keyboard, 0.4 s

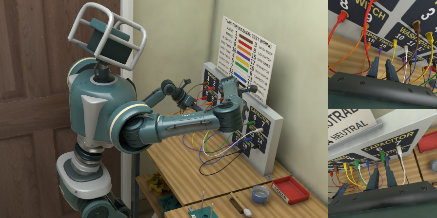R 370 893 1546, 40 85 34, 40 18 -90, 20. L 223 1017 1791, 77 63 10, 38 -32 -87, 20. Base. Camera 1149, 2 49 87, 100 -5 0

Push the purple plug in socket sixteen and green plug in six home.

R> a53 r18 s18 i3 l6 z40 L> a47 r69 s6 i5 q1 z40
